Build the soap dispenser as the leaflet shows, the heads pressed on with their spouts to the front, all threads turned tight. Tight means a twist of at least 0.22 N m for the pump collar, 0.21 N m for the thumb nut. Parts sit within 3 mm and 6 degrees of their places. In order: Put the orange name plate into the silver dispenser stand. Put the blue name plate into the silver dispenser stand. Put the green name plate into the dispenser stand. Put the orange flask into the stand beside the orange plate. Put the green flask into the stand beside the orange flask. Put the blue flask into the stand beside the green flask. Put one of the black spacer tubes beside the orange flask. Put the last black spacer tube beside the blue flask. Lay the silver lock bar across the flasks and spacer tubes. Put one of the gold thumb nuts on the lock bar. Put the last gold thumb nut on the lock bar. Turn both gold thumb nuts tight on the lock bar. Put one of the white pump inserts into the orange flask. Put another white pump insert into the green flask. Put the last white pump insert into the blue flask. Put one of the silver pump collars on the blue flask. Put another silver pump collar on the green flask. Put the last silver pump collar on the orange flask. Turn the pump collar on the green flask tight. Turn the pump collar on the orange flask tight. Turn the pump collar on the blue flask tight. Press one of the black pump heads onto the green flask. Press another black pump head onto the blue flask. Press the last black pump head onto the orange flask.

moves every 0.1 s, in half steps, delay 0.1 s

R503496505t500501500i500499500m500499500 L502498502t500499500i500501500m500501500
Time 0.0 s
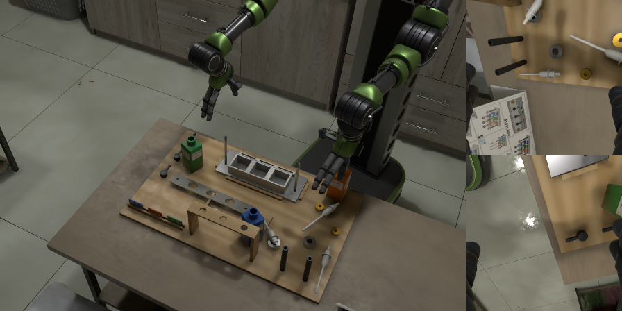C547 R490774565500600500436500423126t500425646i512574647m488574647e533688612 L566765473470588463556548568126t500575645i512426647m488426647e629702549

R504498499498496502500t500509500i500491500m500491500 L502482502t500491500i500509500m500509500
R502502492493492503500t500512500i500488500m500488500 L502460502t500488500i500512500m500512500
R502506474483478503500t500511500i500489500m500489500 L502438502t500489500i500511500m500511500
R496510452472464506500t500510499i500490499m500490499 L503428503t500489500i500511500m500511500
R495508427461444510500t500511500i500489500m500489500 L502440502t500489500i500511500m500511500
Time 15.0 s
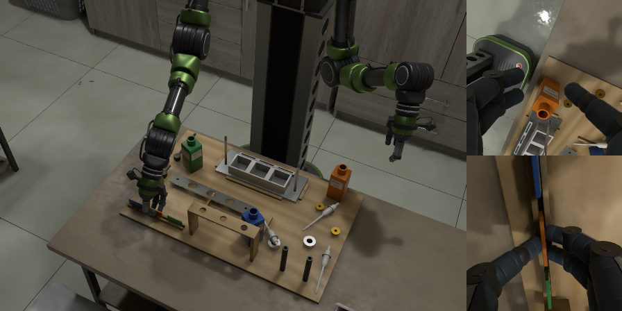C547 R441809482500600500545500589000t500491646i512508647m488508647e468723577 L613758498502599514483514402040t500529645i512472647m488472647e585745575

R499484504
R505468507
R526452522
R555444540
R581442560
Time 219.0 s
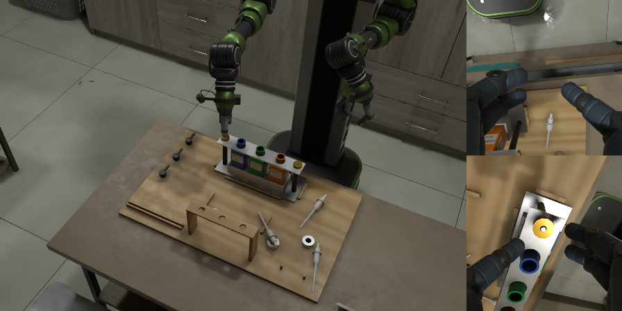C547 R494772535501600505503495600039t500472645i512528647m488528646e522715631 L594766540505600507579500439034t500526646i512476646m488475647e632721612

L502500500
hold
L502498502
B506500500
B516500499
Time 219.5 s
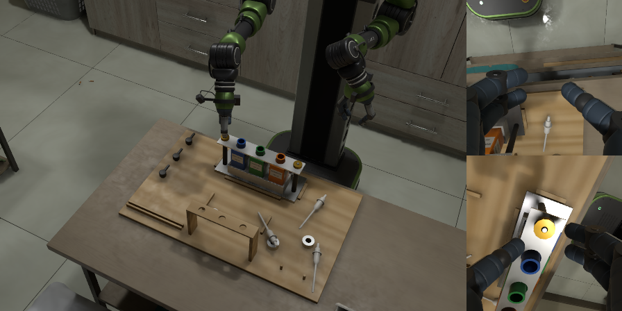C547 R493772534501600505503495600039t500472645i512528647m488528646e522715631 L594766539506600507579500439034t500526646i512476646m488475647e632721612

B528500499
R495504493502500500500 B538500499
B546500499
B552500498
B555500498
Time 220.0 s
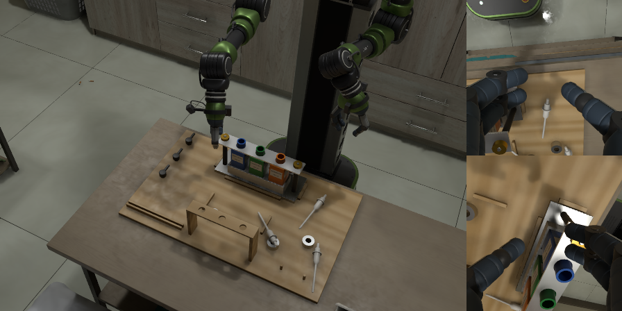C547 R482772514500600506503494600039t500472645i512528647m488528646e513715613 L583766519506600508579500438034t500526646i512476646m488475647e622721594

B554500498
B551499498
B545499498
B537500499
B527500499
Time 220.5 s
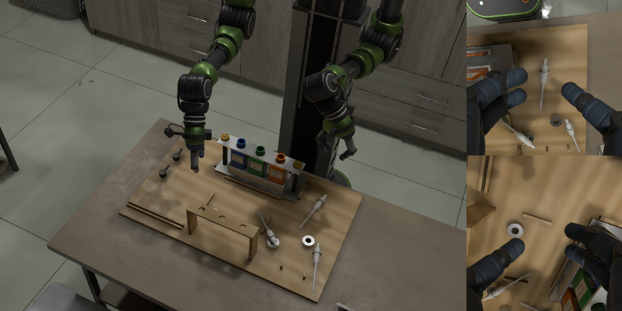C547 R471773496501600506504494600039t500472645i512528647m488528646e501715592 L572766500506600508578500438034t500526646i512476646m488475647e611721572

B516500500
hold
hold
hold
hold
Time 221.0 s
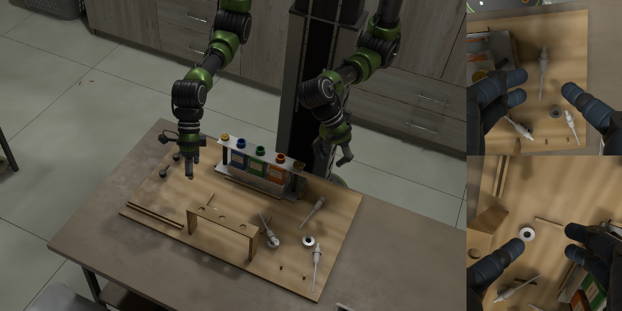C547 R470772493500600506504494600039t500472645i512528647m488528646e500716589 L571766497506600507578500438034t500526646i512476646m488475647e609721569

hold
hold
hold
hold
hold
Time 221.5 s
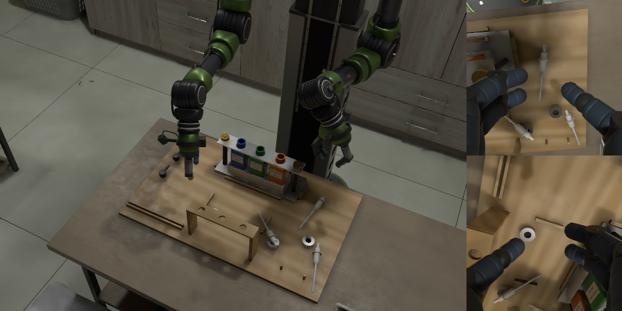C547 R469772492500600506504494600039t500472645i512528647m488528646e499715588 L570766496506600508578500438034t500526646i512476646m488475647e609721568

hold
hold
hold
L500500500
R500508500e498508498 L500508500e498510498
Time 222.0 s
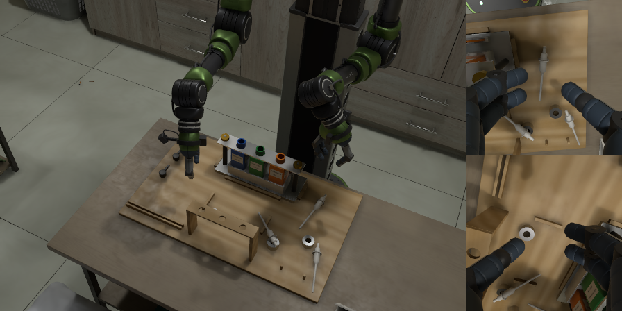C547 R469772492500600506504494600039t500472645i512528647m488528646e499715588 L570766496506600507578500438034t500526646i512476646m488475647e609721569

R502524502e500524498 L502524502e498524500
R501542504e500540500 L501542504e500540500
R501554504e500548498 L501554504e500550500
R500554502e498552498 L502556502e498552498
R500546500e498552498 L500548500e498554498
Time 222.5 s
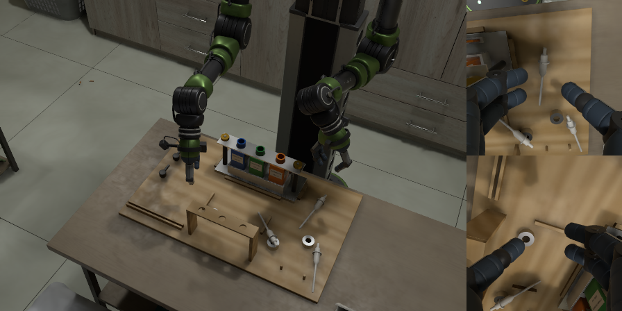C547 R469782493500600506504494600039t500472645i512528647m488528646e499723589 L570776497506600507578500438034t500526646i512476646m488475647e609729569

R500528500e498538498 L500530500e498540498
hold
hold
hold
hold
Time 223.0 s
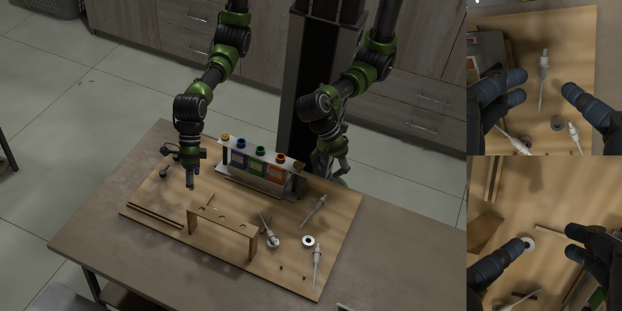C547 R469784492500600506504494600039t500472645i512528647m488528646e499728588 L570778496506600507578500438034t500526646i512476646m488475647e609734569

R502500502 L502500502
Lt500499500m500501500
L500526498
L502564492498500502500
L503602497496500501500
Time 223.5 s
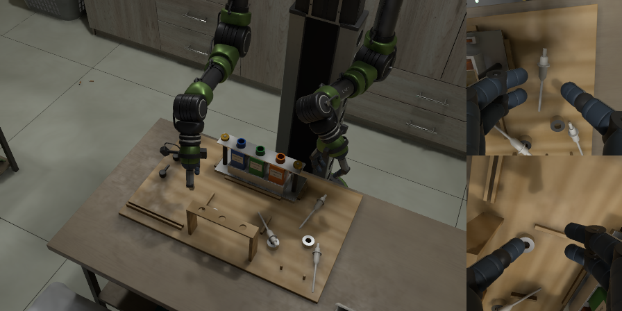C547 R470785492500600506504494600039t500472645i512528647m488528646e499728588 L570782496506600507578500438032t500525646i512476646m488476647e609734569

L503620507
L503610515
L503584517502500500500
L502550511
L501522506
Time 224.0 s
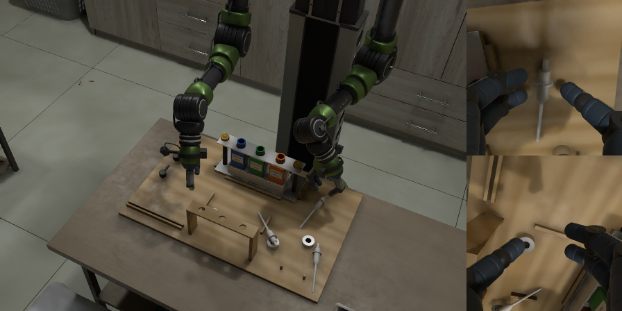C547 R470785492500600506504494600039t500472645i512528647m488528646e499728588 L571804497506600507579500438032t500525646i512476646m488476647e609734569

hold
L502500502
hold
hold
hold
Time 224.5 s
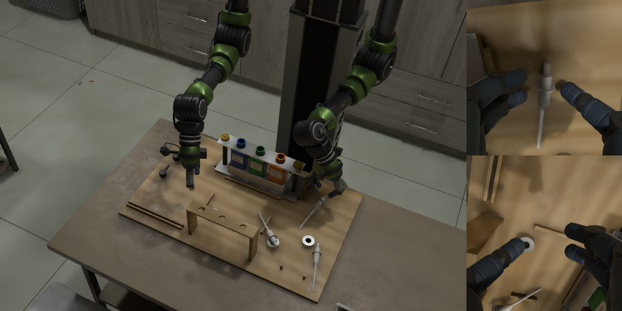C547 R470785492500600506504494600039t500472645i512528647m488528646e499728588 L571804498505600507578500438032t500525646i512476646m488476647e609734569

hold
L498500500
hold
hold
hold
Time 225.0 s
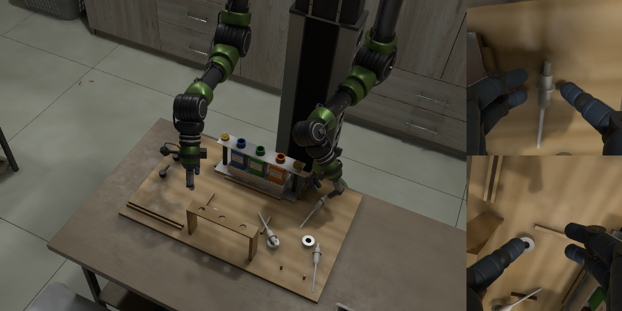C547 R470785492500600506504494600039t500472645i512528647m488528646e499728588 L570804497505600507578500438032t500525646i512476646m488476647e609734569

L500510500
L500524500
L500538500
L498542500
L500536500
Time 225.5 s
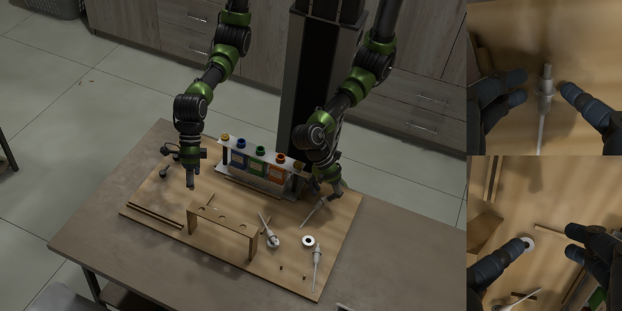C547 R470785492500600506504494600039t500472645i512528647m488528646e499728588 L570810497506600507579500438032t500525646i512476646m488476647e608734568

L500526500
L502514502
hold
hold
hold
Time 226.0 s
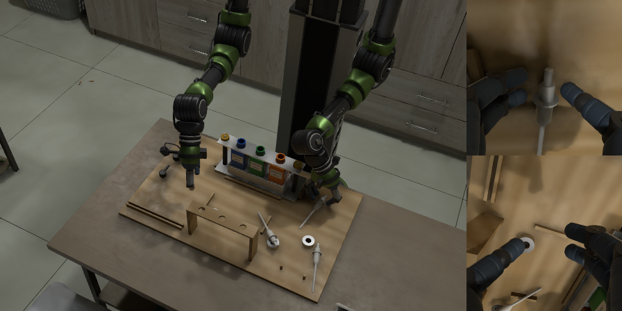C547 R470785492500600506504494600039t500472645i512528647m488528646e499728588 L570813497505600507579500438032t500525646i512476646m488476647e608734567

Lt500491500i500515501m500506500
hold
Li500513500
hold
Lt500498500m500502500
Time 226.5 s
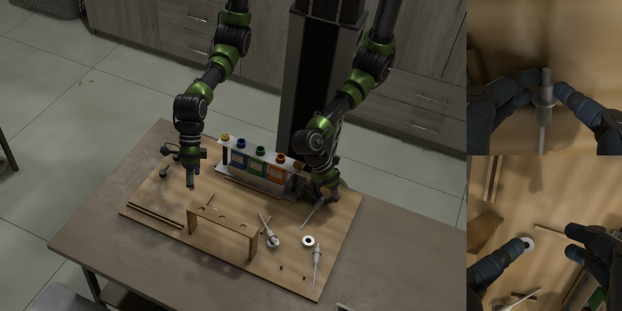C547 R470785492500600506504494600039t500472645i512528647m488528646e499728588 L570813497505600507578500438015t500517646i512489647m488481647e608734567

Lt500497500m500503500
Lt500496499i500502499m500504499
Lt500495499i500503499m500505499
Lt500495498i500504498m500506498
Lt500495498
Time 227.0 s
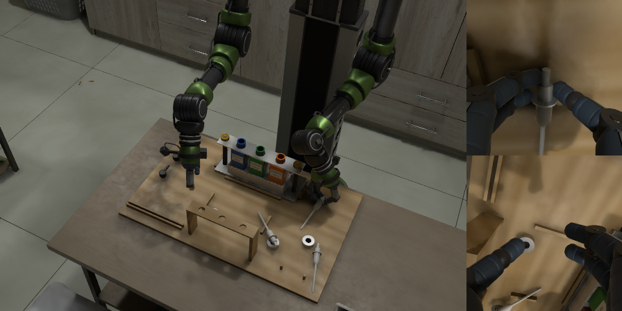C547 R470785492500600506504494600039t500472645i512528647m488528646e499728588 L570813497505600507579500438013t500516646i512490647m488482647e608734567

Li500505498m500506497
hold
hold
R493492513500502500500 L500482500
R482482525500504500500 L502462502498502500500
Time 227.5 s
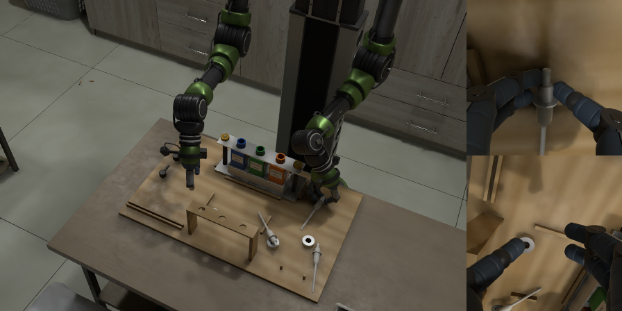C547 R469784493500600506504494600039t500472645i512528647m488528646e499728589 L570812497505600507578500438013t500516646i512490646m488482646e608734567

R463464549502508500500 L503430505487512503500
R448450569502512498500 L504406509476528505500
R434436586504516499500 L506386511465552501500
R430432596504516499500 L505378515457572491500
R428430597504516501500 L507374516454584478500
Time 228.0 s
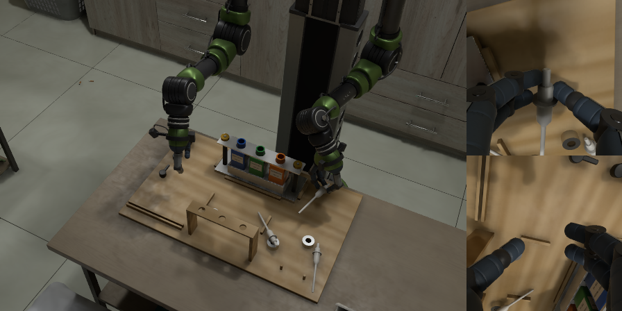C547 R458774507502600507513492599040t500472645i512528647m488528646e499730596 L571794498504599489561488422013t500516646i512490646m488482646e619732578

R427430595504516501500 L505374513451590469500
R427430595504516499500 L506374511453588463500
R427430595504516499500 L506374511452586457500
R427430595506516499500 L505374513451582451500
R426430597506516499500 L505376513450580446500
